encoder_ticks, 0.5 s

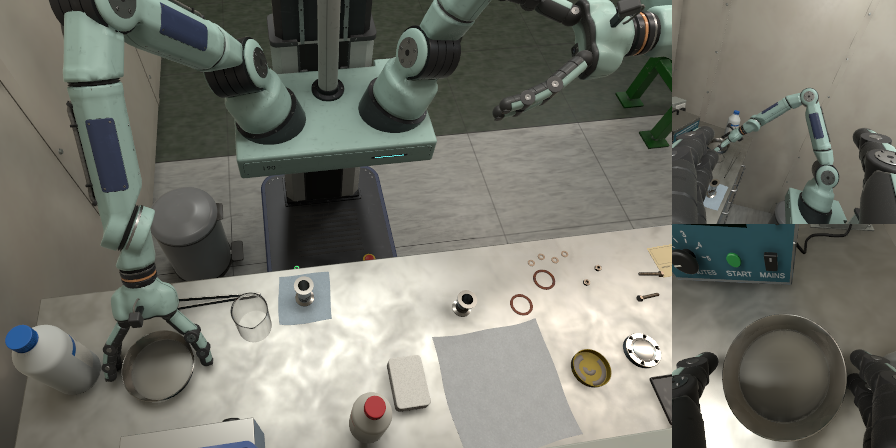R joints 13 24 -10 115 -35 0 100, 659 -418 932, 60 -1 -80, -3 -100 0, 152, tips 0 -88 177, 15 87 179, -15 87 178. L joints 17 0 0 98 14 132 -38, 420 186 1413, -6 -100 -7, -91 2 42, 152, tips 0 92 177, 15 -91 178, -15 -91 178. Torso joints 495. Camera 955 -142 1876, -51 9 -86, 14 99 2
2191,2319,1940,3354,1644,2047,3191,152,0,-88,177,15,87,179,-15,87,178,2239,2043,2053,3165,2207,3552,1615,152,0,92,177,15,-91,178,-15,-91,178,495

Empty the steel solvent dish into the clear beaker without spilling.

2189,2320,1936,3355,1645,2045,3192,132,0,-78,176,15,77,178,-15,76,178,2239,2043,2053,3165,2207,3553,1615,152,0,92,177,15,-91,178,-15,-91,178,495
